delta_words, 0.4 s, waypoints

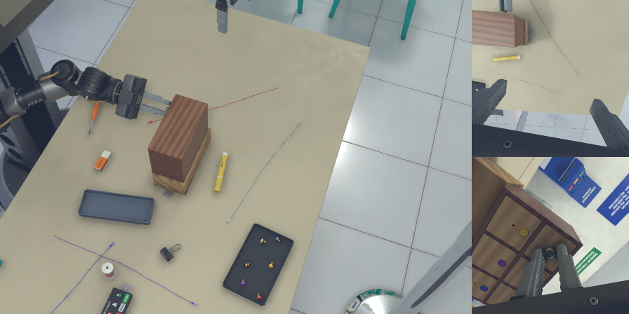R -148 1239 897, 94 1 -34, 27 -64 72, 18. L 30 969 982, 0 100 0, 47 0 88, 110. Camera 1388, 3 86 52, 100 -3 0

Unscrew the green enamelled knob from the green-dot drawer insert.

R right 0 tipaway 50 tipright 17 L down 1
